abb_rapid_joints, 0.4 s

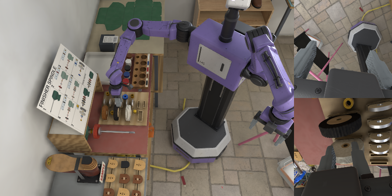R joints 89 63 81 91 72 79 -124, 565 -323 131, 17 19 -97, -76 -60 -25, 31. L joints 162 -16 -48 87 61 -112 -8, 423 413 492, 0 0 -100, 0 -100 0, 94. Torso joints 791. Camera 1018 396 1347, -40 -42 -82, -69 73 -4
T_ROB_R: MoveAbsJ [88.8,63.4,81.2,91.5,72.4,78.6,-124.1], vmax, fine, tool0;
T_ROB_R: g_MoveTo 31.2;
T_ROB_L: MoveAbsJ [161.9,-16.0,-48.1,87.3,60.6,-112.1,-8.0], vmax, fine, tool0;
T_ROB_L: g_MoveTo 94.0;
Set_torso [791.4];

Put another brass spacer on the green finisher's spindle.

T_ROB_R: MoveAbsJ [85.1,74.7,79.1,100.5,72.8,88.6,-132.9], vmax, fine, tool0;
T_ROB_L: MoveAbsJ [161.8,-16.3,-48.1,88.0,60.4,-111.2,-8.7], vmax, fine, tool0;
Set_torso [795.5];
